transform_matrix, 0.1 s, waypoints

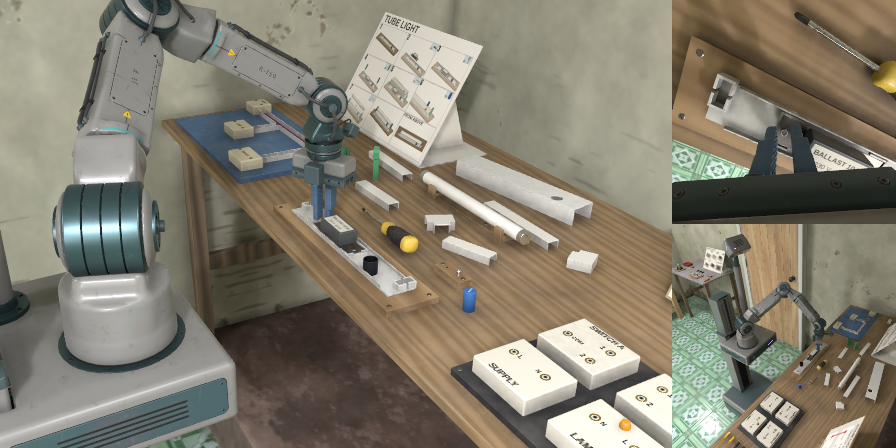R 521 273 886, 0 0 -100, 49 -87 0, 14. Base. Camera -136 -902 1528, 45 78 -44, 87 -50 1
matrix: 0.869 0.494 0.000 0.521 0.494 -0.869 0.003 0.273 0.001 -0.003 -1.000 0.886; gripper: 0.014
base: 0.000 0.000 0.000

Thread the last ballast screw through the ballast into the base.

matrix: 0.869 0.495 0.000 0.523 0.495 -0.869 0.003 0.268 0.001 -0.003 -1.000 0.906
